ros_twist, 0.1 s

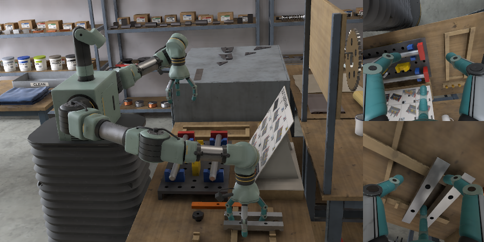R 644 -376 31, 0 -5 -100, 5 100 -5, 93, tips 0 -54 147, 47 27 147, -47 27 147. L 351 252 261, 0 0 -100, -34 94 0, 103, tips 0 60 147, 52 -30 146, -51 -30 147. Base. Camera 675 -1622 867, -16 92 -35, 99 15 -7

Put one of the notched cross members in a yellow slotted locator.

right_twist: {linear: {x: 0.000, y: 0.000, z: 0.000}, angular: {x: 0.00, y: 0.00, z: 0.00}}
right_gripper: {position: 0.071}
right_thumb: {thumb_x: 0.000, thumb_y: -0.011, thumb_z: 0.017}
right_index: {index_x: 0.000, index_y: 0.000, index_z: 0.000}
right_middle: {middle_x: 0.000, middle_y: 0.000, middle_z: 0.000}
left_twist: {linear: {x: 0.000, y: 0.000, z: 0.000}, angular: {x: 0.00, y: 0.00, z: 0.00}}
left_gripper: {position: 0.103}
left_thumb: {thumb_x: 0.000, thumb_y: 0.000, thumb_z: 0.000}
left_index: {index_x: 0.000, index_y: 0.000, index_z: 0.000}
left_middle: {middle_x: 0.000, middle_y: 0.000, middle_z: 0.000}
cmd_vel: {linear: {x: 0.000, y: 0.000}, angular: {z: 0.00}}
